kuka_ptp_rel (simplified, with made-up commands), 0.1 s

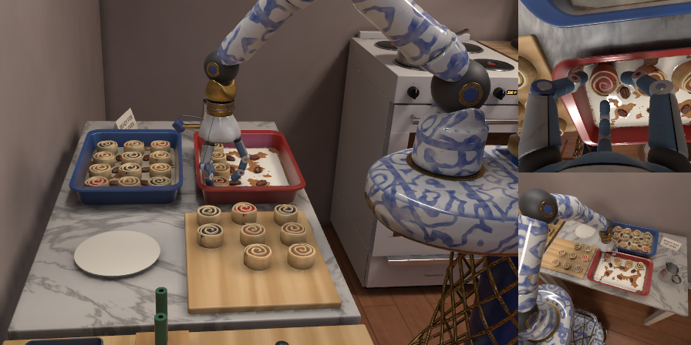R joints 3 44 -21 99 22 41 90, 521 -150 55, 0 0 -100, -58 -81 0, 55, tips 0 -36 146, 31 17 146, -30 18 146. Torso joints 551. Base. Camera 626 1088 631, -14 -90 -41, -99 14 5

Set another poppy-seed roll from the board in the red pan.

PTP_REL {A1 -1.52, A2 -1.76, A3 0.07, A4 -0.41, A5 -1.81, A6 2.28, A7 -1.02}
GRIP(54.5)
SET_thumb({thumb_x 0.0, thumb_y 0.9, thumb_z 0.2})
